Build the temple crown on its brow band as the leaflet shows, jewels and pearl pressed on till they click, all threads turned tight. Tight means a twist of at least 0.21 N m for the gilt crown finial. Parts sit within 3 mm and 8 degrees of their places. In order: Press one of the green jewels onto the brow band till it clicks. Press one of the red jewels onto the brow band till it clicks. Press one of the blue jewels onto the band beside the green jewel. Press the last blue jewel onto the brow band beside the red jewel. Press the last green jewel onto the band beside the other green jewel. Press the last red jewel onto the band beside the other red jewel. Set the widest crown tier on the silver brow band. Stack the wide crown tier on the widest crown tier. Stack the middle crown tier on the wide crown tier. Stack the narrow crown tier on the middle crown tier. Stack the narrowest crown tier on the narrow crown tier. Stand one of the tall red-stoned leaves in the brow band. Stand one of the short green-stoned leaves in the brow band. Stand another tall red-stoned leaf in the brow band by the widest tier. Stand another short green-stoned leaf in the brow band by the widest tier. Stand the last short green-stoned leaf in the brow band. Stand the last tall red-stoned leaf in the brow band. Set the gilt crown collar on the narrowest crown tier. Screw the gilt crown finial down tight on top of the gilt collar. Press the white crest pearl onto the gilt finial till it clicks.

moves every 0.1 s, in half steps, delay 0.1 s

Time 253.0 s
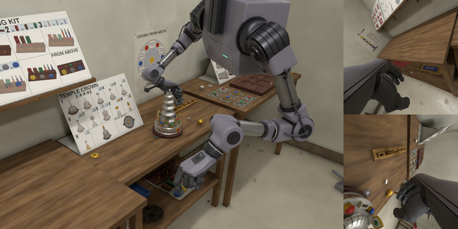C527 R517686660558561446556518581020t514529624i522563625m505564625r489540566l473537560e533593683 L522669462497600492595505531040t515481624i523425625m505426625r489460566l473462559e618633509

hold
hold
B503500496
B510501486
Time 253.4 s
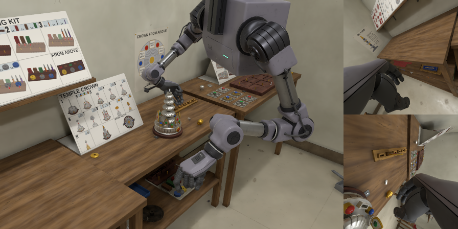C527 R517686661558561447555518581019t515530624i522563625m505564625r489540566l473537560e533594683 L522669462497600492595505531040t515481624i523425625m505426625r489460566l473462559e618633509

B519501473
B527502461
B536502450
B542502441
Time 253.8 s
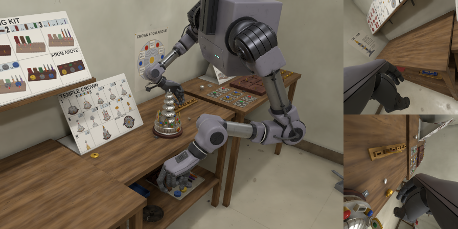C527 R519686661553561442562518576019t515530624i522563625m505564625r489540566l473537560e536594682 L506669463496600492597505523040t515481624i523425625m505426625r489460566l473462559e608633503

B547501433
B552501426
B556501422
B557501421
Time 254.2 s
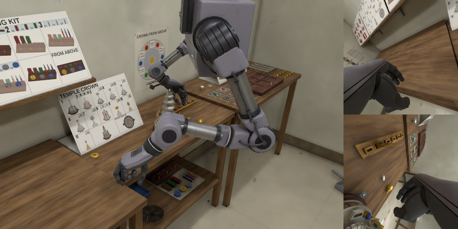C527 R522686661540561432576518562019t515530624i522563625m505564625r489540566l473537560e542593679 L470669470495600493600505503040t515481624i523425625m505426625r489460566l473462559e579633489

B555501422
B552501426
B550501428
B545501436
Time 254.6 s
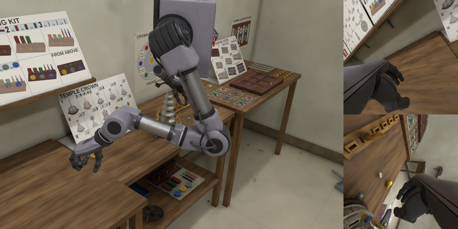C527 R525686661524561425588518543019t515530624i522563625m505564625r489540566l473537560e549593673 L431669486494600494598505480040t515481624i523425625m505426625r489460566l473462559e541633480

B538501445
B531501455
B522501468
B514501480
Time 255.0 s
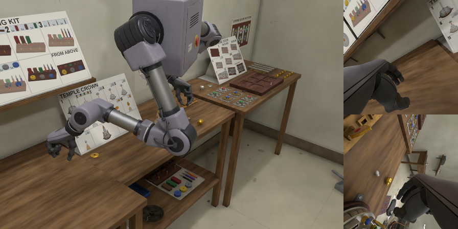C527 R527686660512561422594518529019t515530624i522563625m505564625r489540566l473537560e553593669 L407669502493600495594505466040t515481624i523425625m505426625r489460566l473462559e513633479

B506501492
hold
hold
hold
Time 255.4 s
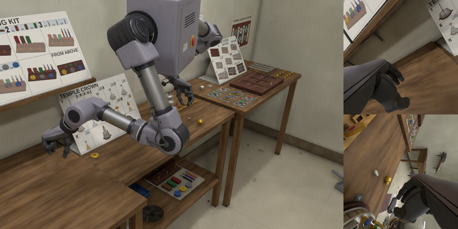C527 R527686660511561422595518527019t515530624i522563625m505564625r489540566l473537560e554594667 L404669504493600496593505463040t515481624i523425625m505426625r489460566l473462559e507633479

hold
R501498502500496500500
R508490506502478501500
R516484514507460502500
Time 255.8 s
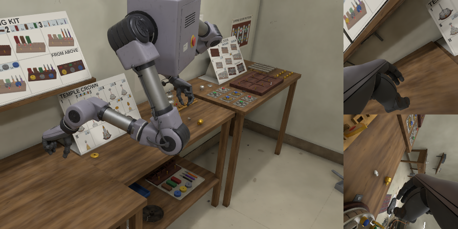C527 R527685660513562422594518530019t515530624i522563625m505564625r489540566l473537560e554594667 L404669504493600496593505463040t515481624i523425625m505426625r489460566l473462559e507633479

R527484524507446504500
R534490534507440504500
R536496542509438504500
R535502547509436504500
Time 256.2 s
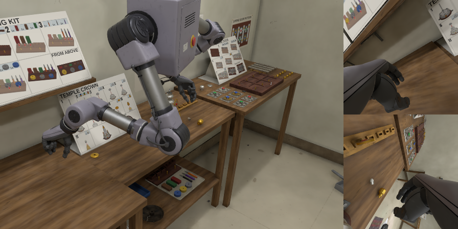C527 R534683667539566436574518564019t515530624i522563625m505564625r489540566l473537560e556590667 L404669504493600496593505463040t515481624i523425625m505426625r489460566l473462559e507633479

R530504552509436504500
R525506553509438504500
R514508554510438506500
R502510553510438506500
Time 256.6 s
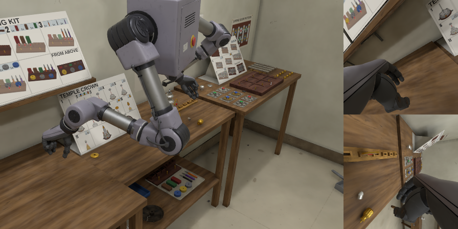C527 R540684679560571463538515591019t515530624i522563625m505564625r489540566l473537560e563591660 L404669504493600496593505463040t515481624i523425625m505426625r489460566l473462559e507633479

R489510551512436505500
R477510547512436505500
R466510542510436506500
R456510537509436504500
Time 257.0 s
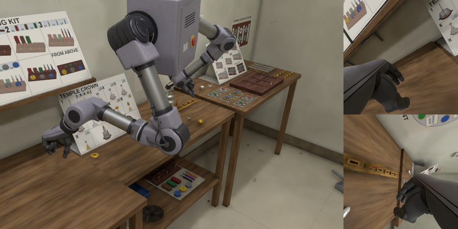C527 R537686691567574498493509599019t515530624i522563625m505564625r489540566l473537560e568594652 L404669504493600496593505463040t515481624i523425625m505426625r489460566l473462559e507633479

R446510529510436506500
R442512524510438506500
R443512519510436506500
R445516512510438506500
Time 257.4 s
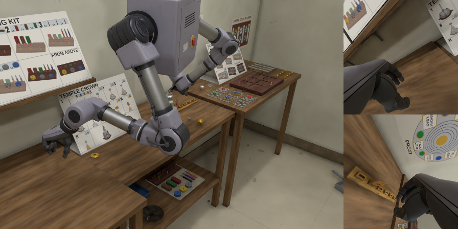C527 R526687698558575532449502586019t515530624i522563625m505564625r489540566l473537560e571597646 L404669504493600496593505463040t515481624i523425625m505426625r489460566l473462559e507633479

R456522505508444506500
R465526501505454505500
R481518499503472503500
R494508500
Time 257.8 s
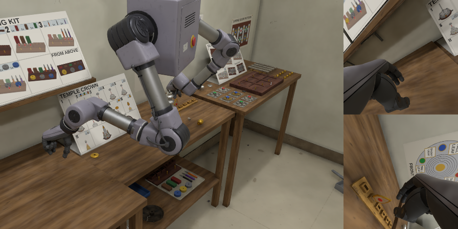C527 R516691700540573555421497562019t515530624i522563625m505564625r489540566l473537560e572599642 L404669504493600496593505463040t515481624i523425625m505426625r489460566l473462559e507633479

R500502500499498502500
hold
R500502500
R499514498
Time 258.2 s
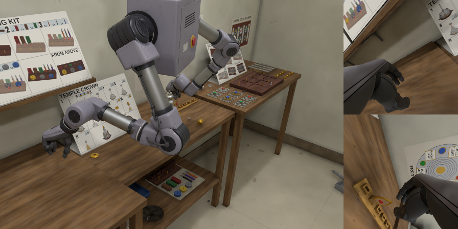C527 R516692700538574555420496560019t515530624i522563625m505564625r489540566l473537560e572599643 L404669504493600496593505463040t515481624i523425625m505426625r489460566l473462559e507633479

R497524497
R497530495
R497528497
R498524499
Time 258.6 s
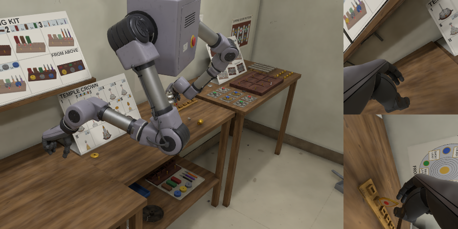C527 R515697700538574555420496560019t515530624i522563625m505564625r489540566l473537560e571604639 L404669504493600496593505463040t515481624i523425625m505426625r489460566l473462559e507633479

R500520500
R500514500
R500508500
R498504501
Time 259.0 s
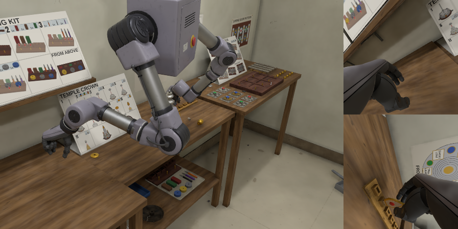C527 R515701699538574555420496560019t515530624i522563625m505564625r489540566l473537560e569608636 L404669504493600496593505463040t515481624i523425625m505426625r489460566l473462559e507633479

hold
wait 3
R502500499
hold
R502500499
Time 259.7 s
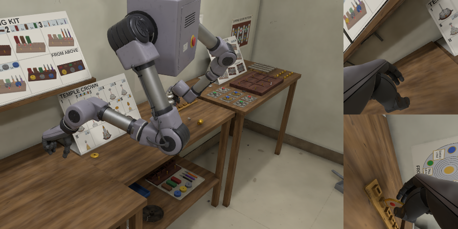C527 R515701700538574555420496560019t515530624i522563625m505564625r489540566l473537560e569608636 L404669504493600496593505463040t515481624i523425625m505426625r489460566l473462559e507633479

hold
hold
Rt500502500i500497500m500496500
Rt500504500i500496500m500495500
Ri500496500m500495500
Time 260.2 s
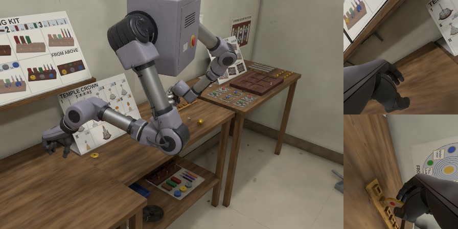C527 R515701699538574555420496560016t515531624i522562625m505562625r489540566l473537560e569608636 L404669504493600496593505463040t515481624i523425625m505426625r489460566l473462559e507633479

Rt500504500i500495500m500495500
Rt500504500i500495500m500495500
Rt500504500i500495500m500495500
Rt500504500i500495500m500495500
